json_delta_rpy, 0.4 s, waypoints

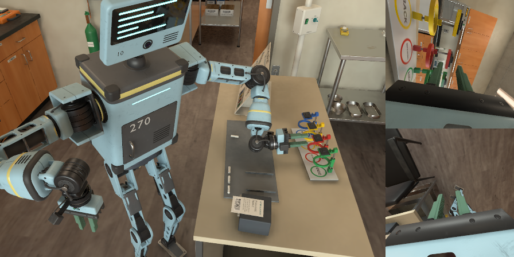R 334 -403 205, 0 -2 -100, -80 -59 1, 29. L 488 523 123, 67 73 13, -9 -10 99, 32. Base. Camera 968 -537 992, -60 52 -60, 66 75 -1

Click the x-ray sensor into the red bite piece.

{"right": {"position": {"x": 0.3, "y": 0.0, "z": -0.2}}, "left": {"position": {"x": 19.2, "y": 25.4, "z": 1.0}, "rotation": {"roll": 0.1, "pitch": -0.5, "yaw": 0.5}}, "base": {"forward": -0.1, "left": 0.1, "turn_left": 0.0}}
